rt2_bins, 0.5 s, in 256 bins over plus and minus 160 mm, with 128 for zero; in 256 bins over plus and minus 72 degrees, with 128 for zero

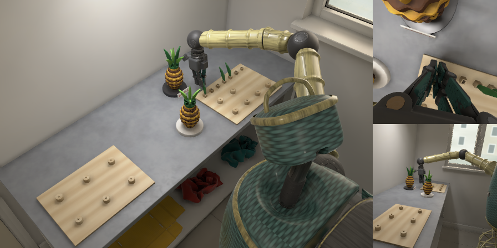R 832 -439 865, -14 0 -99, 8 -100 -1, 4. Base. Camera -132 499 1997, 51 -45 -73, -66 -75 -1

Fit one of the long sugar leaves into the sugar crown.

0 126 133 204 128 126 151 252 128 128 128
